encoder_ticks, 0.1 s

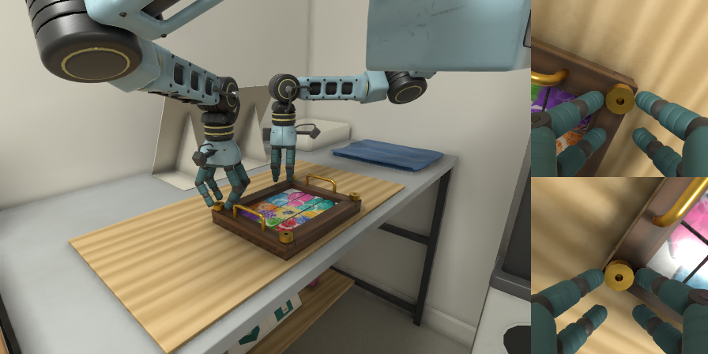R joints 39 29 -63 95 -133 91 110, 433 -109 56, 0 0 -100, -58 82 0, 26, tips 19 -20 131, 19 21 131, -19 20 131, -19 -19 131. L joints 65 33 -96 97 -114 74 91, 425 103 57, 0 0 -100, 93 38 0, 26, tips 19 21 131, 19 -21 131, -19 -20 131, -19 20 131. Torso joints 788. Base. Camera -76 490 332, 65 -68 -34, -72 -69 -1
2496,2376,1335,3134,537,3089,3298,26,19,-20,131,19,21,131,-19,20,131,-19,-19,131,2793,2425,959,3154,755,2894,3081,26,19,21,131,19,-21,131,-19,-20,131,-19,20,131,788,0,0,2048

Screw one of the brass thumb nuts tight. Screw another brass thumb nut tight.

2512,2381,1311,3138,551,3080,3188,25,19,-20,131,19,21,131,-19,20,131,-19,-20,130,2778,2427,978,3148,747,2900,3211,26,19,21,131,19,-21,131,-19,-21,131,-19,21,131,788,0,0,2048
